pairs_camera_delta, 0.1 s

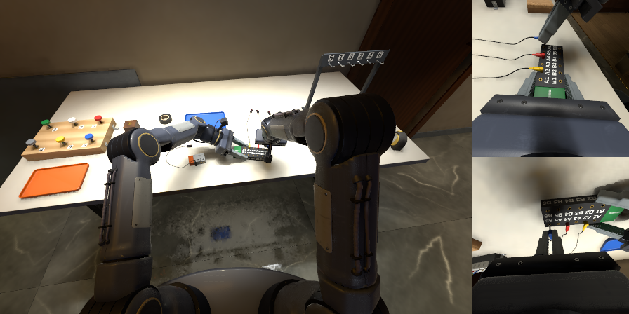R 132 -51 810, 6 19 98, -99 -9 7, 7. L 38 -22 831, 86 40 31, -12 75 -65, 55. Camera 632, 0 -65 -76

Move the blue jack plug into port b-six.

R: position x=+0 y=+0 z=-8 rotation rx=-0.1 ry=+0.0 rz=-0.1 grip=-7 | L: position x=-1 y=+9 z=+9 rotation rx=+0.0 ry=-1.0 rz=+1.0 grip=-10
